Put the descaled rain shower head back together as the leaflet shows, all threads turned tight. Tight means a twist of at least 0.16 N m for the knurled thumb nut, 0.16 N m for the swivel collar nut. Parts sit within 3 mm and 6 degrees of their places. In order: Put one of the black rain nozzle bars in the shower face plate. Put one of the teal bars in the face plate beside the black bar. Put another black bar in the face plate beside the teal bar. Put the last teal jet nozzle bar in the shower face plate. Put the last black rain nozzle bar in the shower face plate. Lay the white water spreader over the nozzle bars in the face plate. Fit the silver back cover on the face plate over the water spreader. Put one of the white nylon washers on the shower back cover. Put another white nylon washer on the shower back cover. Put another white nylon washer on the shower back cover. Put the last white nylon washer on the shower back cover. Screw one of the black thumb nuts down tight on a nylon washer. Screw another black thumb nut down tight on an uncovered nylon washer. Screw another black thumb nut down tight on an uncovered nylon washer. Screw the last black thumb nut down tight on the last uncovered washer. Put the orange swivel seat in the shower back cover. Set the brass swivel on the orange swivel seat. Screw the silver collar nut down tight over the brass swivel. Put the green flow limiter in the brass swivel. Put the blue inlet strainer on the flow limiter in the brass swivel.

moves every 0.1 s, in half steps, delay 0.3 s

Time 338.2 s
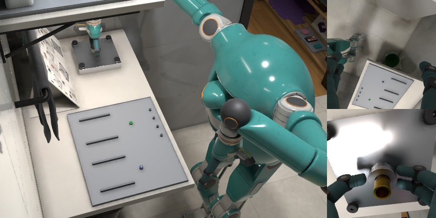C548 R449829630500600500466500594044t500468630i512530631m488530631e518751653 L557761432500600500423500436126t500575645i512426647m488426647e622731407

R501502502499382498500
R500500500499388498500
R500500500500430500500
R500500500500474500500
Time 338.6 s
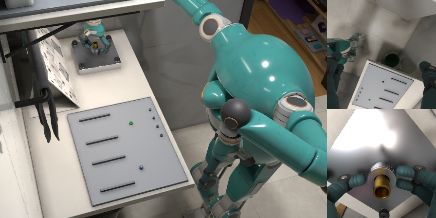C548 R449829631500600500403500524044t500468630i512530631m488530631e518751653 L557761432500600500423500436126t500575645i512426647m488426647e622731407

hold
hold
R500500500500502500500t500502500i500496500m500496500
R501500502500504500500t500503500i500495500m500495500
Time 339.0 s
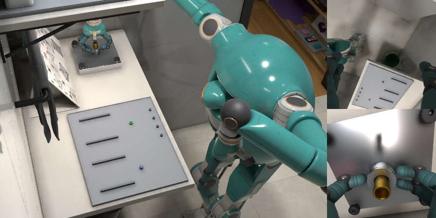C548 R449829631500600500402500481044t500468630i512530631m488530631e518751654 L557761432500600500423500436126t500575645i512426647m488426647e622731407

R501500502501506502500t500507500i500495500m500495500
R501500502501514502500i500495500m500495500
R500500500500552500500t500499500i500499500m500499500
R499500498500594500500t500501499i500497499m500497499
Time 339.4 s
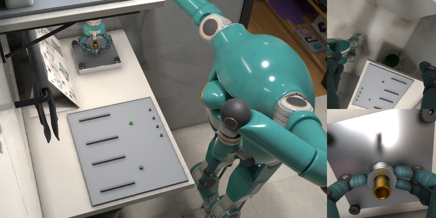C548 R449829631500600500401500484037t500472630i512526631m488526631e518751654 L557761432500600500423500436126t500575645i512426647m488426647e622731407

R499500498500616500500t500505497i500495498m500495498
R502500499500620500500t500508496i500493497m500493497
R502500499500622500500
R499500498500620500500t500509497i500492497m500492497
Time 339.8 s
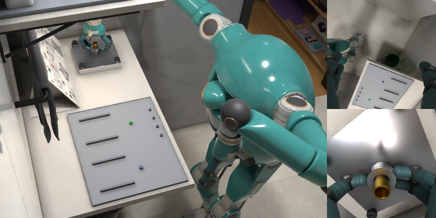C548 R449829631500600500409500541036t500472629i512525631m488525631e518751654 L557761432500600500423500436126t500575645i512426647m488426647e622731407

R499500498500620500500
R499498498501622502500e499492498
R499498498501620502500
R497500499500620500500
